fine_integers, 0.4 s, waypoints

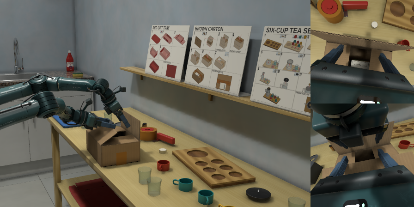R 649 110 160, 95 6 -31, 7 -100 0, 90. L 719 115 162, 52 2 -85, 2 -100 -2, 107. Base. Camera 277 -1503 616, 34 92 -21, 94 -35 1
64862,11031,16026,-25114,-862,-18245,8952,71890,11487,16222,-30040,-197,-8442,10699,0,0,0

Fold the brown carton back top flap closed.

66210,11093,10964,-26664,-987,-15849,8955,71795,11602,21104,-29793,1790,-10531,10164,-5,15,-2
